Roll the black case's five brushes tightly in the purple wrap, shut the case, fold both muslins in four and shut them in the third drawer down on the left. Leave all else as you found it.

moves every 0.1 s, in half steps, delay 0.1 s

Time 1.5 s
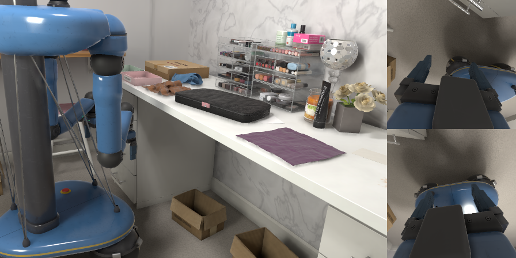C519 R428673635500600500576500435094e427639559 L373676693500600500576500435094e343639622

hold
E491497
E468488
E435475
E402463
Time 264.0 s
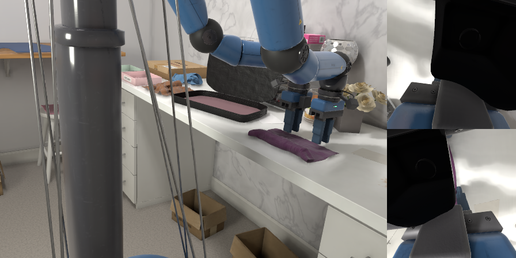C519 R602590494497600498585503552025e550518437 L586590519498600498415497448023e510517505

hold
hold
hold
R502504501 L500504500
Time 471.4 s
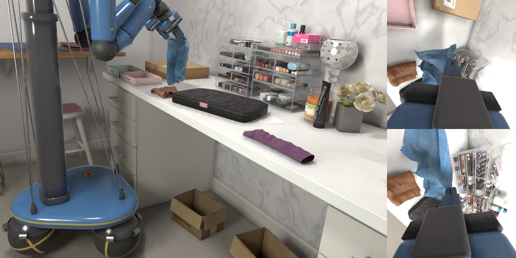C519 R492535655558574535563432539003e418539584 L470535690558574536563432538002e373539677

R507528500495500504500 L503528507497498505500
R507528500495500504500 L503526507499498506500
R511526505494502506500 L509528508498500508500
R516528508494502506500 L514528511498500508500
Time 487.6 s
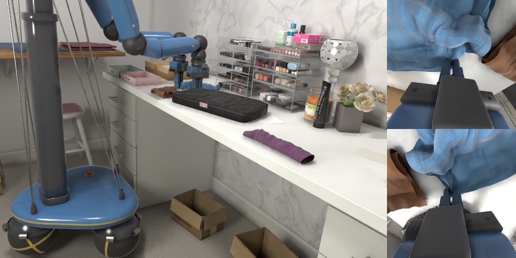C519 R510594648501600500588499547010e444535603 L487594679501600500440500420011e407529679

R500506500499500502505
R500508500
L499508502502500501500
R500508500500500500497 L499508502502500501497
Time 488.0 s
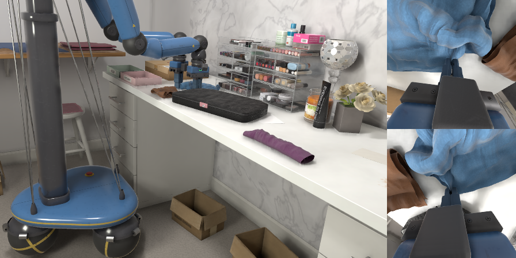C519 R510594648500600500588500547004e444535603 L487594679500600499440499420007e407529679

hold
R500506500
R500506500500500500505
R500508500500500500505
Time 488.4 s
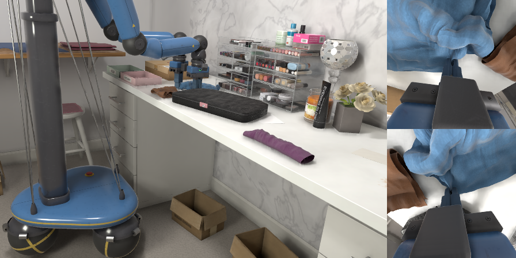C519 R510594648500600500588500547002e444535603 L487594679501600499440500420005e407529679

L499508502500500500505
hold
L499506502
hold
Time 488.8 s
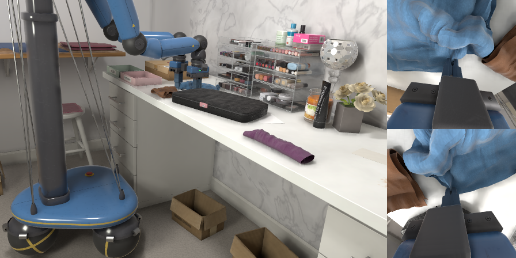C519 R510594648501600500588499547002e444535603 L487594679501600499440500420005e407529679

L500508500
R499506497
hold
R500506500
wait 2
R497494501500498500500 L496496507502506501500
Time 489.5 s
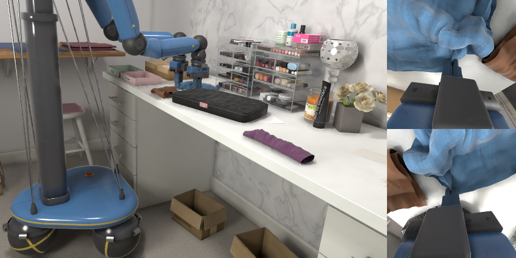C519 R510594648501600500588499547002e444535603 L487594679501600499440500420005e407529679

R496480502501498498500 L493484515503514499500
R497472505502498497500 L492476516504516498500
R494468506502498497500 L492472516505514496500
R495468504502498497500 L493472515505514496500
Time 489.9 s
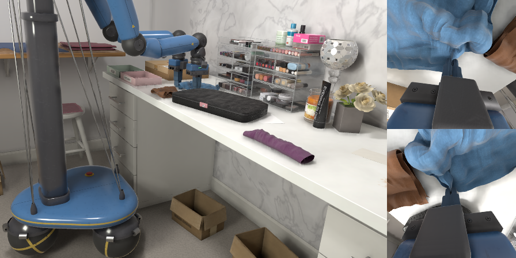C519 R509591649502600501587498548002e443535602 L486591681501600501434502425005e405530679

R495468504502498497500 L493472515504514498500
R498468508503498495500 L494470517505512496500
R497468512504500493500 L496468521506510494500
R496468514505500491500 L495468523507508493500
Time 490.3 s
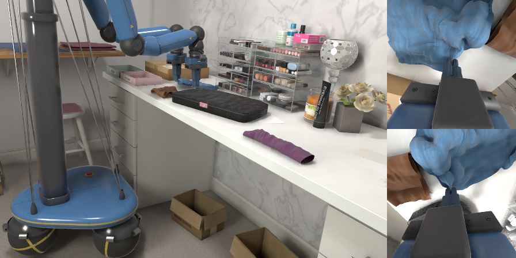C519 R508584650505600503587494550002e441536602 L484584685505600504427506432005e402531680

R496468514505498491500 L495468523507506493500
R496468514505498491500 L496466521507506493500
R497468512505498491500 L496466521507508493500
R499468513505498491500 L496468521505508491500
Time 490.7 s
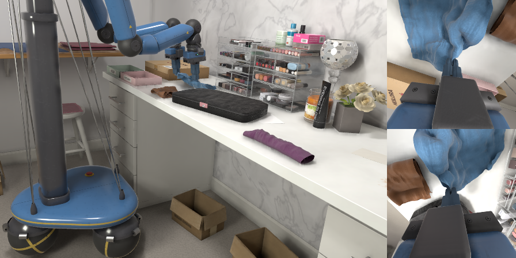C519 R507576653512599507586486550002e439536601 L484577690511599509424514437005e399533680

R498468515504498493500 L496468521505508491500
R496468514504498493500 L498466522507508493500
R496466514505498491500 L496466521507508493500
R496466514505500491500 L496466521506506494500
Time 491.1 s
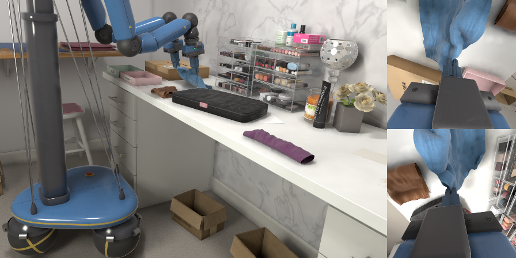C519 R507569656517598511584479551002e438536601 L483569695518598512421522442005e396534681

R496466514505500491500 L496466521507506493500
R500462512506498490500 L498462518508504491500
R501460510506498490500 L500458512506502490500
R501458510506500490500 L501456510506502490500
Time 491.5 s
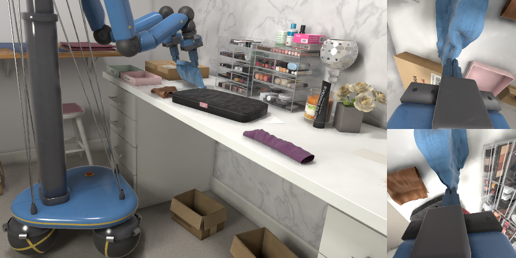C519 R507561659524596515582471550002e437537602 L482561699525596516420529447005e394534682

R502456508507500488500 L501456510508502491500
R502454508507500488500 L501456510508502491500
R502456508506500490500 L501456510507500488500
R503456511506500490500 L500456512507500488500
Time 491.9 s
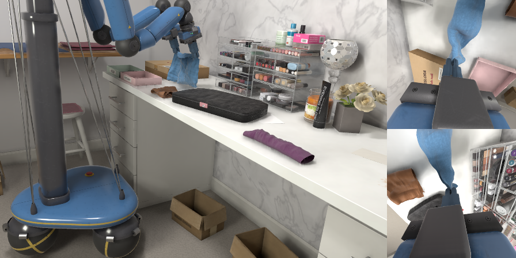C519 R507551661532592520579462549002e437537602 L483551702532592521422538450005e393535682

R503456511507500488500 L500456512506502490500
R501454510507500488500 L503456511508502491500
R502454508506500490500 L503456511509500489500
R502454508506500490500 L501454510507500488500
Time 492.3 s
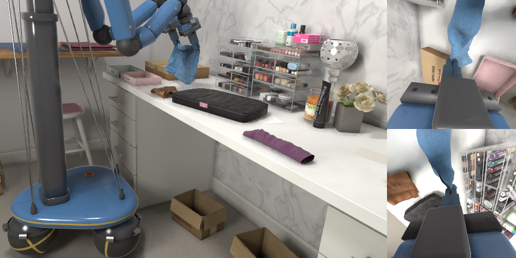C519 R507541664540588525575453546002e438536603 L483542704540588525425547453005e393535682

R501456510507500488500 L501454510507502488500
R501456510507500488500 L501456510506502490500
R502458508506500490500 L501458510506500490500
R501474505 L501474505506500494500
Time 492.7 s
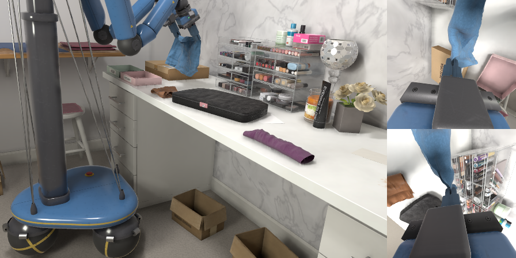C519 R508531666547583529571444544002e438536605 L483532706547583530429556457004e394534682

R499492502501500498500
R500500500 L500498500
hold
hold
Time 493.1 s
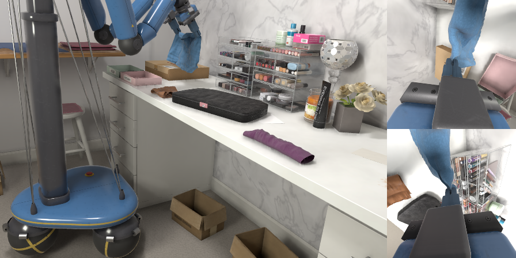C519 R508528666550581530569442543002e439535606 L483528707549581532431559458004e395534682

hold
hold
hold
hold
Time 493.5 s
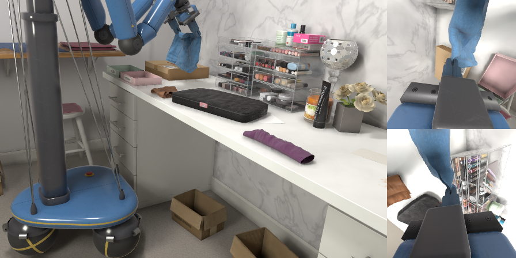C519 R508528666550581530569442543002e439535606 L483528707549581532431559458004e395534682

hold
hold
hold
hold
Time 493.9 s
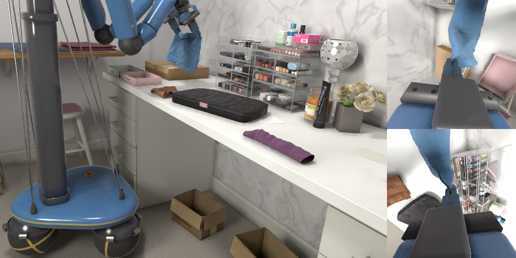C519 R508528666550581530569442543002e439535606 L483528707549581532431559458004e395534682

hold
L500500500
hold
hold
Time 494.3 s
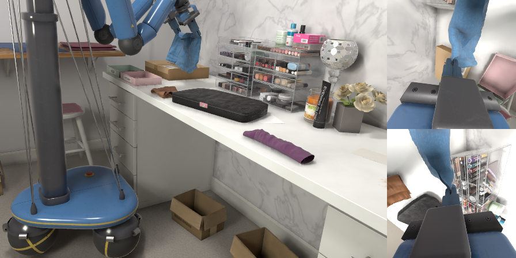C519 R508528666550581530569442543002e439535606 L483528707549581532431559458004e395534682

R502498497 L499500502
R503498495 L497500505
R503500495 L496498507
R503500495 L495498504
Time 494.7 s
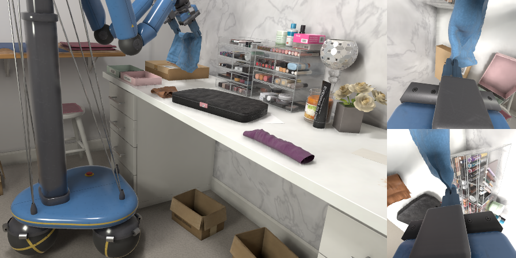C519 R508528666549581531569442543002e439535606 L483528708549581532431559458004e395534682

L496500502
L499500502
hold
hold
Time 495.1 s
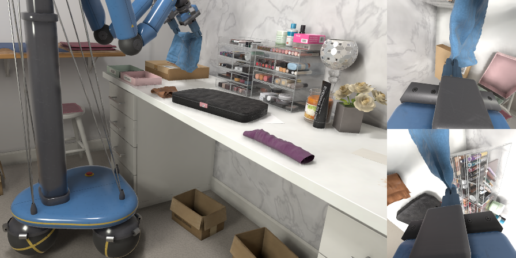C519 R509528665549581530569442543002e439535606 L482528708549581532431559458004e394534682

hold
hold
R499500497
R500500496 L499500502
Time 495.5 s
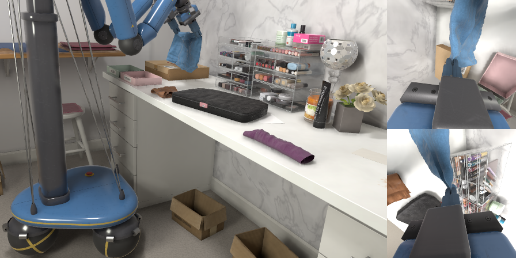C519 R509528665550581530569442543002e439535606 L482528708549581532431559458004e394534682

R502498497 L498500503
hold
R501500498 L499498502
hold
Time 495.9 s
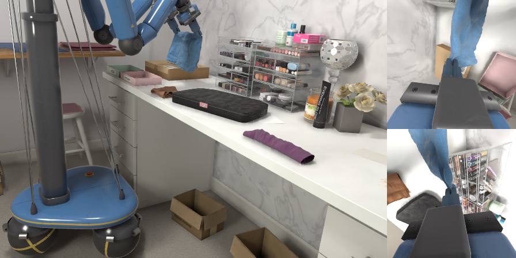C519 R509528665549581531569442543002e439535606 L482528709549581532431559458004e394534682

hold
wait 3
R501500498 L497500501
L496500502
R502498497
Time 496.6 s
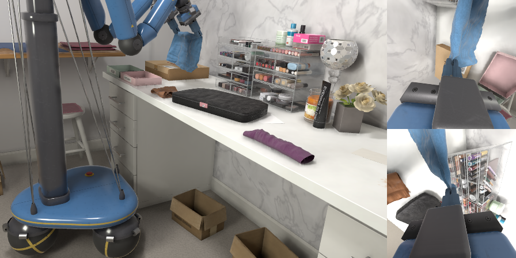C519 R509528664549581530569442543002e439535605 L482528709549581532431559458004e394534683

L499500502
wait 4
R498500499
R504502500 L505500499
R514504499499502502500 L514504499497500501500
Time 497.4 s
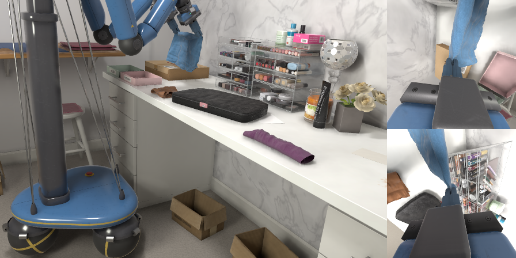C519 R509528664549581530569442543002e439535605 L482528710549581532431559458004e394534683

R522506499498502503500 L523506500496500502500
R525508501498500503500 L525506501498500503500
R524508503498500503500 L523506500498500503500
R523506500498500503500 L524506498498500503500
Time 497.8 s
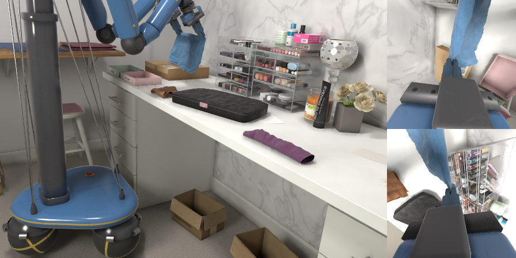C519 R514530664548583529571444543002e442535607 L486530710548582530430557457004e397533683

R522506499498500503500 L523508500498502503500
R521508501 L523506500496502502500
R522506502499500502500 L523506500496500502500
R523506500498500503500 L522506499498500503500
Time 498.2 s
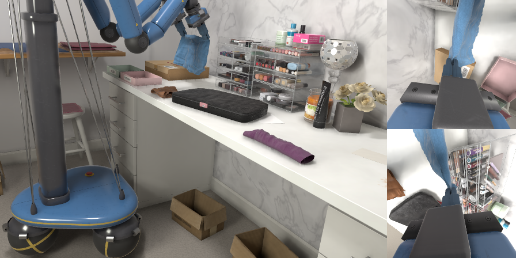C519 R519531664546584528572446544002e445533608 L491531710546584528428554456004e402531684

R523508500498500503500 L523506497498500503500
R523508500498500503500 L524508498498500503500
R522510499498500503500 L522510499498500503500
R517516499497500505500 L519516500497500505500
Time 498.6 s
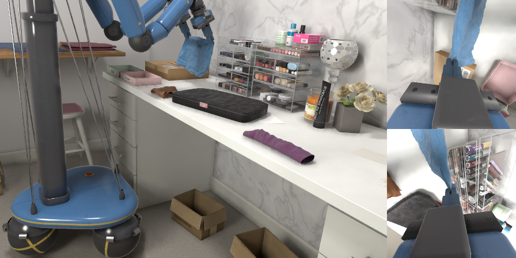C519 R524533664544586526574449545002e449532610 L497533709543586526427551455004e407529685

R516520500497500505500 L516520500495500504500
R517520499498500503500 L516522500496500502500
R515522498498502503500 L515522498498500503500
R515522498497502505500 L515520498497500505500
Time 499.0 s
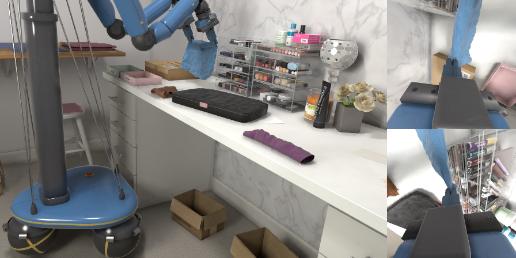C519 R528538664540588525575453546002e452531610 L501538710541588524425547454004e409527685

R517522499497500505500 L517520499497500505500
R517520499497500505500 L517522499497500505500
R507518497498500503500 L508520495
R491514492498500503500 L491514492499500502500
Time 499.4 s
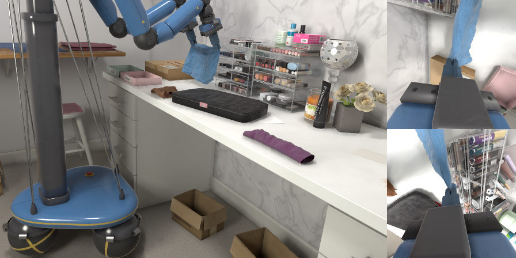C519 R532543664537590522577457546002e454530611 L505543709537590522423543453004e412525686

R478512486 L478510486498500503500
R476510485499500502500 L474510484
R476512485498500503500 L476512485498500503500
R478512486 L478512486
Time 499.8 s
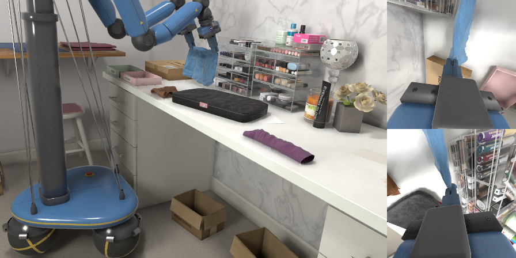C519 R529546662535591521578459547002e451531609 L501546707535591521422541452004e409527685

R480514487498500503500 L480514487498500503500
R481516489498500503500 L480516490498500503500
R481518489498500503500 L482518491498500503500
R481518489497500505500 L483518490497500505500
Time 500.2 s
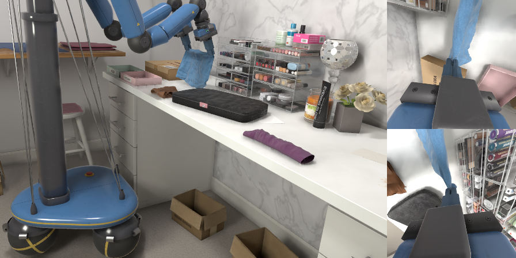C519 R524549659533592520579461547002e448533606 L497549704533592520421538451004e406529684

R483516490 L484516488
R485518491498500503500 L483518490498500503500
R483520490497500505500 L483518490497500505500
R483518490 L483518490
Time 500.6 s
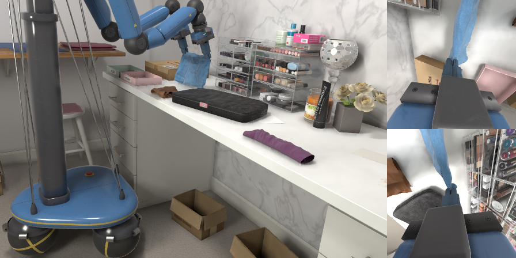C519 R520553656530594518580465548002e445534604 L493553702530594518420535451004e403531683

R483518490498500503500 L483518490500502504500
R482516491497500505500 L482518491497500505500
R484516492497500505500 L484518492497500505500
R485518491497500505500 L485518491497500505500
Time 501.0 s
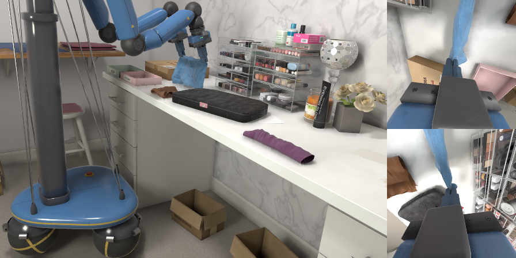C519 R516557654527595516581468549002e442535602 L489557699527595516419531450004e400532682

R485518491497500505500 L485516491497500505500
R485518491497500505500 L485516491497500505500
R485518491497500505500 L485518491497500505500
R485516491497500505500 L485518491497500505500
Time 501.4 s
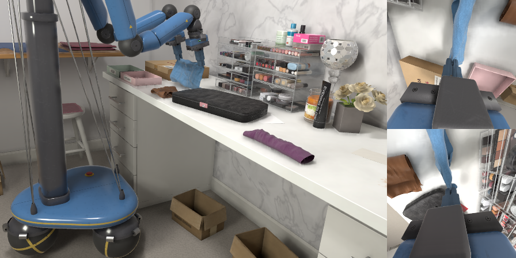C519 R513561652524596514582473549002e440536601 L486561697523596514418527450004e398533682

R485516491497500505500 L485516491498500503500
R485518491498500503500 L485516491498500503500
R485516491498500503500 L485516491497500505500
R485514491497500505500 L485516491497500505500
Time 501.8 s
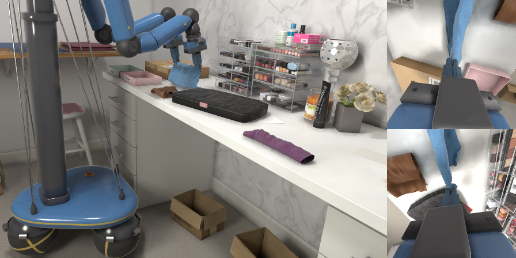C519 R510565650520597512583476550002e438537599 L482565695520597512417524449004e395534681

R485516491497500505500 L485516491497500505500
R485516491497500505500 L485516491497500505500
R485516491497500505500 L483516490497500505500
R485516491497500505500 L483516490497500505500
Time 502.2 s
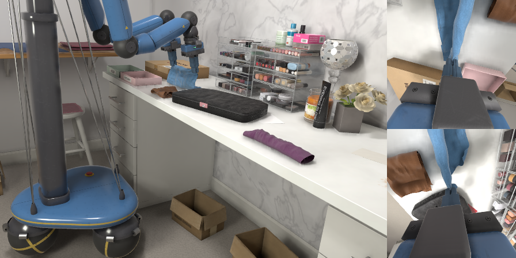C519 R506569648517598510584481550002e436537598 L479569693517598510416519449004e393535681

R485516491497500505500 L485516491497500505500
R485516491497500505500 L485514491497500505500
R488512493 L488512493
R493504496499500502500 L495506497499500502500
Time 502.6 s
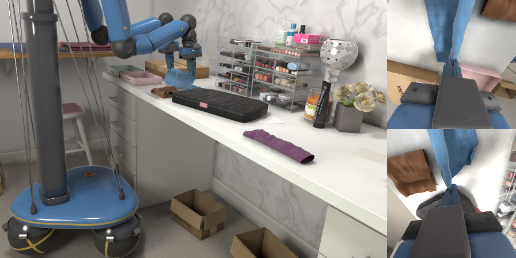C519 R503573646513599508585485551002e434538596 L476572691513599507416515448004e391535681

hold
hold
hold
R498500503500496500500 L490500496500498500500
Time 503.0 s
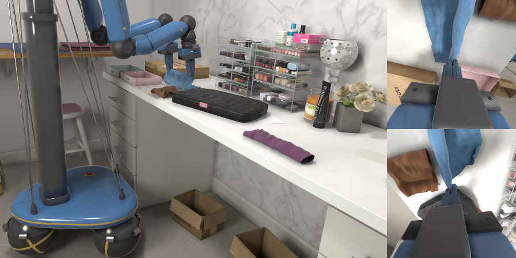C519 R502573646512599507585486551002e433538596 L475573691512599507416514448004e391535681

R497498505500494500500 L483502494500496500500
R495498504500494500500 L480504495500494500500
R494498506500492500500 L481504493500494500500
R494498506500492500500 L479504492500494500500
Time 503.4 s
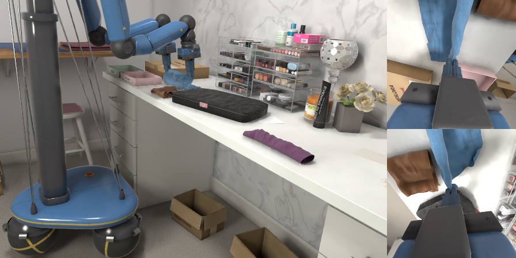C519 R501573647512599508583486555002e433538596 L471574690512599507417514445004e388536680

R495498504500494500500 L481504493500494500500
R497498505499492502500 L483506497499494502500
R499496509498492503500 L485510498498492503500
R501496510497492505500 L487510499498490503500
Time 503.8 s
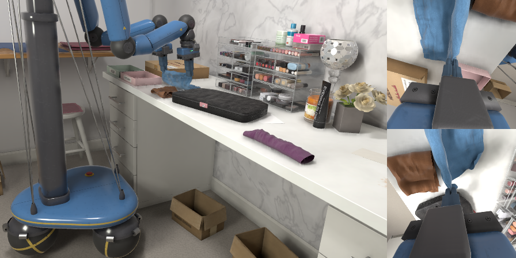C519 R500573648511599508579487560002e433538596 L467575688511599507420513441004e384537680

R503498511497490505500 L488508500497490505500
R506500513497492505500 L495504504497494505500
R509500515495496504500 L502500508497496505500
R512502515495498504500 L505500510495496504500
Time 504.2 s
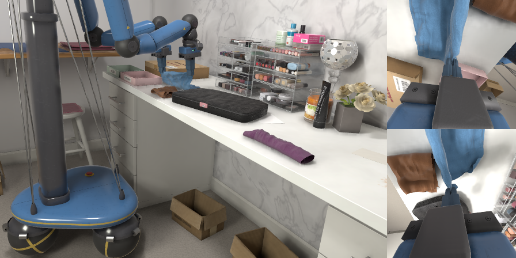C519 R502572651506600506576491564002e437537599 L466577689507600506423509436004e384537680

R514502516497496505500 L508500510495496504500
R513502517497496505500 L508498510496498507500
R514500516495498504500 L508498510496498507500
R514500516495498504500 L506498509495496504500
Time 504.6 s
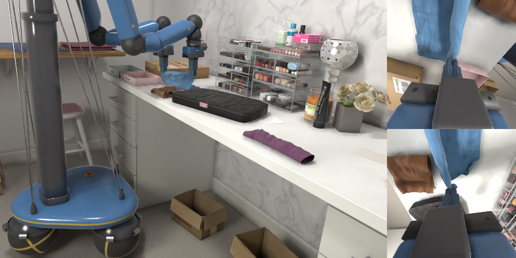C519 R505573654503600502575496566002e442535604 L467577691503600502425504434004e388536681

R512502515497496505500 L506500509495496504500
R512508515497496505500 L507504511494498506500
R511512513495498504500 L507510511494498506500
R511514513496498502500 L510512511494496506500
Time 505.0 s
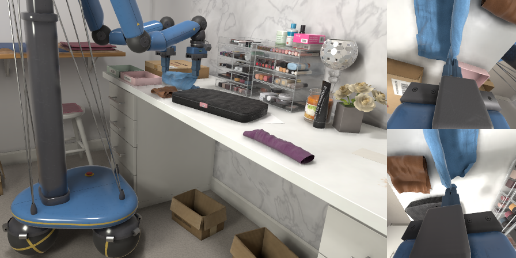C519 R507574657499600499573501568002e447533608 L469577693499600498426498433004e392535682

R513514513496498502500 L510512511496496507500
R512516512495498504500 L510510511494498506500
R511514513497498505500 L510510511494498506500
R511514513498498503500 L509512512493498507500
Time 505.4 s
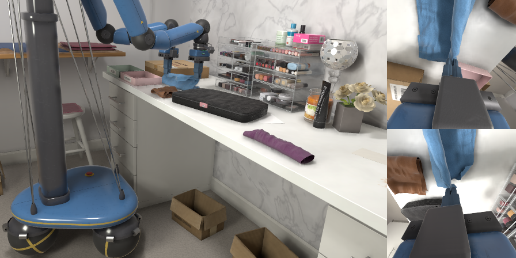C519 R510578660496600496572506569002e451530612 L471580696494600494428491431004e396533684

R512516512496498502500 L508512510493498507500
R508518510496498502500 L506514509494498506500
R506518509 L506516506494500506500
R506522506499500502500 L504516505494500506500
